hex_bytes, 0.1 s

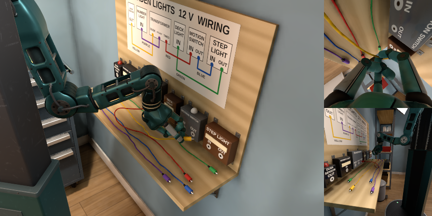R 82 599 712, 67 74 -10, 73 -68 -13, 16, tips 0 29 104, 9 5 147, -9 5 147. Base. Camera 690, 2 56 83, 100 -3 0

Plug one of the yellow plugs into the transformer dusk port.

89C7A976F7E99256B2FDC800800800800800800800800800800800800
